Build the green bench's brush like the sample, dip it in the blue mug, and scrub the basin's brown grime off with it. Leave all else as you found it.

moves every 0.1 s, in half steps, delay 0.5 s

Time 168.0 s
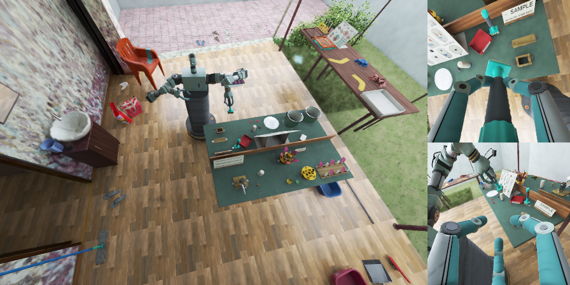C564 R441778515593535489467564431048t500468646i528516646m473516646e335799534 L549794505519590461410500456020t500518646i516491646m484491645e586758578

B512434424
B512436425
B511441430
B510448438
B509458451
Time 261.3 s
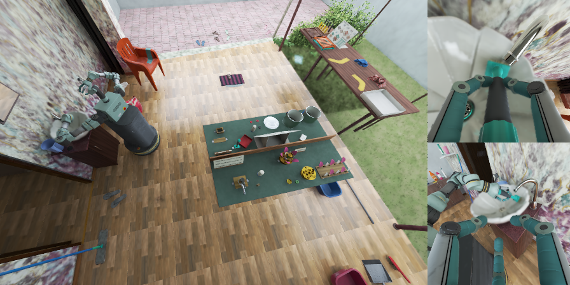C564 R113823571461535415444564552048t500468646i528516646m473516646e165845669 L059863494422559522464429561020t500516646i517490645m485490645e120831413

L521512466499504450500t503480489
L518508481487502452500t503480489
L517504490481502457500t502480489
L518506495482500463500t503480489
L517496493487500474500t503480489
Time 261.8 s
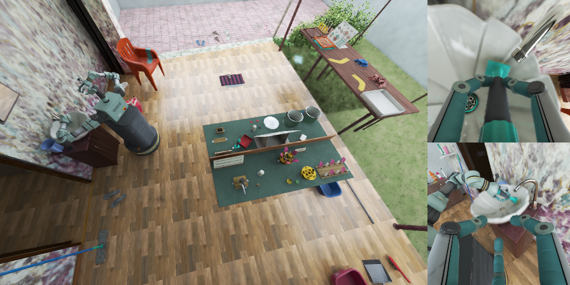C564 R112823571461535415444564552048t500468646i528516646m473516646e165845669 L062867489437574525451438562020t500517646i517490645m485490645e126831409

L516486492490500483500t503480489
L509486487482498495500t503481489i468518475
L503494485473496503500t503481489e481474521
L497506490477496508500t503480489e482482519
L492510497487498508500t503480489e489490512
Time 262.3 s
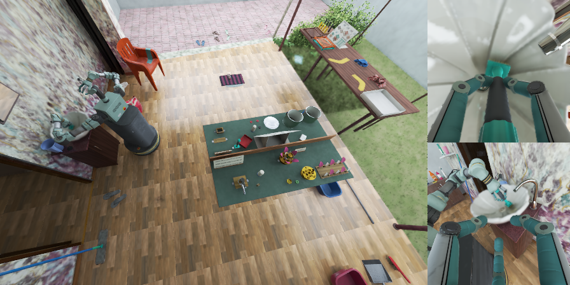C564 R112823572461535415444564552048t500468646i528516646m473516646e165845669 L066870485464591519436461566020t500517646i517490645m485490645e121827413

L496510499t503481489
Lt503481489
Lt503481489
Lt503480489
Lt503481489
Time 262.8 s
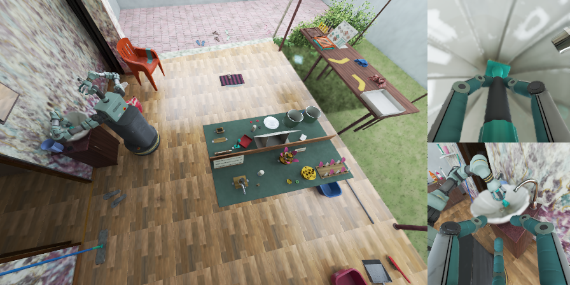C564 R112823571461535415444564552048t500468646i528516646m473516646e165844669 L067869482468595504433474570020t500517646i517490645m485490645e117823417

L499498502499500502500t503481489
L494494501497498508500t503481490
L487490501494498515500t503481490
L483488500494498533500t503481490
L481488499496500544500t503481489
L478486489507502549500t503481489
